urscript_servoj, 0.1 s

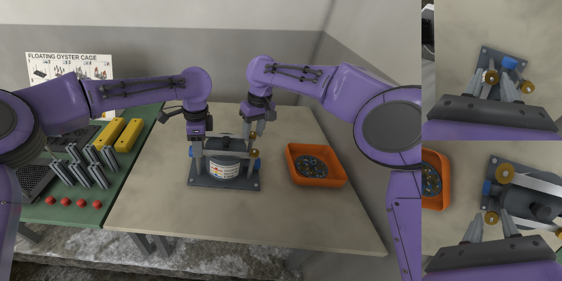R joints 130 0 22 59 8 -88 25, 622 -134 142, 0 0 -100, -35 94 0, 40. L joints 125 12 56 75 -22 -93 -10, 552 47 141, 0 0 -100, 100 6 0, 40. Torso joints 614. Base. Camera 133 1 556, 74 1 -68, 1 -100 0
servoj([2.2727, 0.0042, 0.3893, 1.0316, 0.1429, -1.5442, 0.4380]) # right
rq_move(146) # right
servoj([2.1775, 0.2054, 0.9824, 1.3171, -0.3849, -1.6267, -0.1709]) # left
rq_move(146) # left
set_torso([0.614])
set_base([0.000, 0.000, 0.0000])

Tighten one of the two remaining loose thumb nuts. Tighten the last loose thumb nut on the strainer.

servoj([2.2265, 0.0958, 0.5509, 1.0338, -0.0260, -1.5813, -0.1752]) # right
servoj([2.2777, 0.1268, 0.8177, 1.3168, -0.2462, -1.5261, 0.4147]) # left
set_torso([0.615])
set_base([0.000, 0.000, -0.0001])
